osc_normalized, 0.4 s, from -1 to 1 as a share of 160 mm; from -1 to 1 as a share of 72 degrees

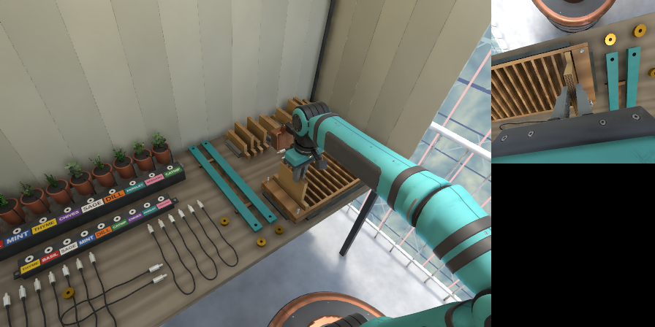R 484 0 137, 0 -1 -100, -23 97 -1, 13. Base. Camera -26 397 805, 66 -27 -70, -36 -93 3

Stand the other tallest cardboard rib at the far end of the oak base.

[0.003, -0.003, -0.102, 0.000, 0.000, 0.000, 0.81, 0.000, 0.000, 0.000]
